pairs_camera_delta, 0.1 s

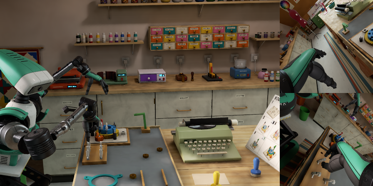R -247 215 1724, 2 97 23, -8 -23 97, 9, tips 15 29 125, 15 64 125, 6 43 74, -10 41 66, -21 39 59. L -263 -1 2188, 2 97 22, -100 4 -7, 96, tips 15 12 123, 21 -106 124, 4 -106 125, -13 -107 122, -28 -104 102. Base. Camera 701, -2 -97 -23

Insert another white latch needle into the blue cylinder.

R: position x=+0 y=+4 z=+1 grip=-1 thumb thumb_x=+0 thumb_y=+0 thumb_z=+0 index index_x=+0 index_y=+0 index_z=+0 middle middle_x=+0 middle_y=+0 middle_z=+0 ring ring_x=+0 ring_y=+0 ring_z=+0 little little_x=+0 little_y=+0 little_z=+0 | L: position x=+0 y=+0 z=+0 | base forward=+0 left=+0 turn_left=+0.0
